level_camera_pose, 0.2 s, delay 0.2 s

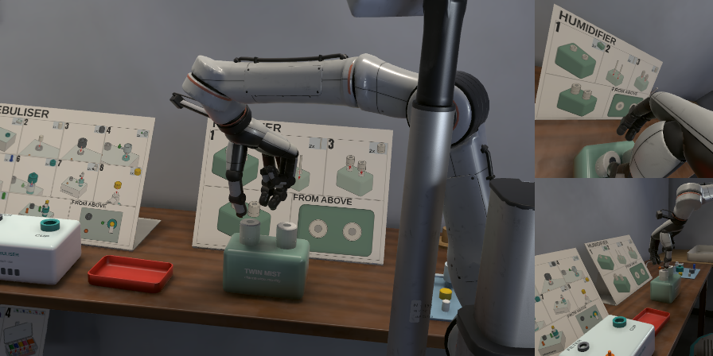R 1 516 1430, 1 100 2, 71 -2 70, 51, tips 21 30 177, 34 102 178, 9 103 177, -14 57 94, -30 56 85. Camera 688, 1 31 95, 100 -5 0
R500629607501600502571498570051t500500500i500500500m500500500r500500500l500500500

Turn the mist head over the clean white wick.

R499629607501600501571499570052m500501500r500500501
